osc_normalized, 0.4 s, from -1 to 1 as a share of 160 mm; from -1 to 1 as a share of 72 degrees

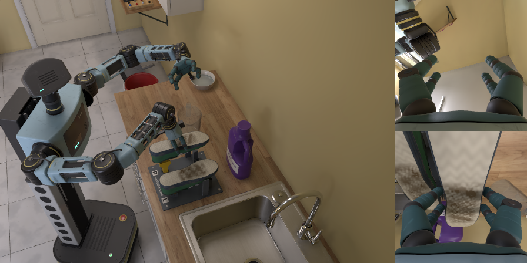R 530 73 1107, 21 14 -97, -51 86 1, 64, tips 19 -38 131, 19 42 131, -19 45 131, -19 -42 131. L 539 190 1371, 26 -96 14, 82 29 49, 85, tips 19 51 130, 19 -50 131, -19 -50 131, -19 50 131. Base. Camera 773 -930 2325, -11 66 -74, 99 17 1

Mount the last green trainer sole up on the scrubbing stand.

[0.004, -0.003, -0.271, 0.006, -0.001, 0.000, 0.12, 0.000, 0.000, 0.000, 0.000, 0.000, 0.000, 0.000, 0.000, 0.000, 0.000, 0.000, 0.000, 0.000, 0.000, 0.000, 0.000, 0.000, 0.000, -0.52, 0.000, 0.000, 0.000, 0.000, 0.000, 0.000, 0.000, 0.000, 0.000, 0.000, 0.000, 0.000, 0.000, 0.000, 0.000]
